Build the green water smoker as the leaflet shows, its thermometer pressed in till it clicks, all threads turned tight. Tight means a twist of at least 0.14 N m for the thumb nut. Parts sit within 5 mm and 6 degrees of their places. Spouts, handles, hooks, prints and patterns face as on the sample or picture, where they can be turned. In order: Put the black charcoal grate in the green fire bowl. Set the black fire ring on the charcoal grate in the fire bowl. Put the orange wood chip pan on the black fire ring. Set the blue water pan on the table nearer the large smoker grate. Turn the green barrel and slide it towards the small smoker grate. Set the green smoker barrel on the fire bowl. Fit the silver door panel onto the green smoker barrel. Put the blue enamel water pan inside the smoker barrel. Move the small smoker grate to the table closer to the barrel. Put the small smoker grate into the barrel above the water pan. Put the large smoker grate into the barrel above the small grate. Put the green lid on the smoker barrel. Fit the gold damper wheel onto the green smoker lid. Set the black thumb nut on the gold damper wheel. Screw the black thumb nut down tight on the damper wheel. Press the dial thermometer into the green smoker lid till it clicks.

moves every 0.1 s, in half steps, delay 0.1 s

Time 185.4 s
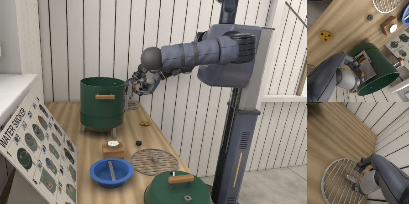C517 R464609616500600499404500471034t515522624i523572625m506572625r490540566l479539560e562555649 L483567523404501473498400503013t515467624i524437625m505440625r490457556l478458551e502525469

hold
L488496498500498503500
L477494497502498504500
L477496497502498504500
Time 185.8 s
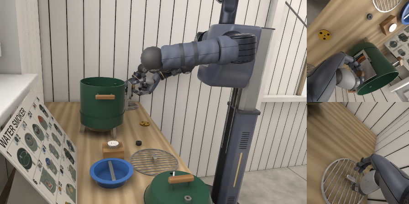C517 R464609616500600499404500471034t515522624i523572625m506572625r490540566l479539560e562555649 L482566523404499472500400503013t515467624i524437625m507440625r490457556l478458551e502525470

L483500496500500503500
L493502496
L498506499
L500510500
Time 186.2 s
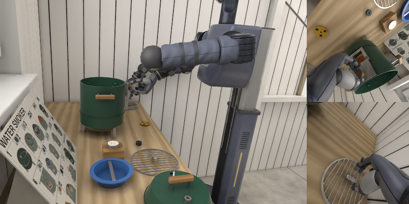C517 R464609616500600499404500471034t515522624i523572625m506572625r490540566l479539560e562555649 L479566522404498472502400503013t515467624i524437625m507440625r490457556l478458551e502524468

L500514500
L500520500
L501524498
L501528498501500498500
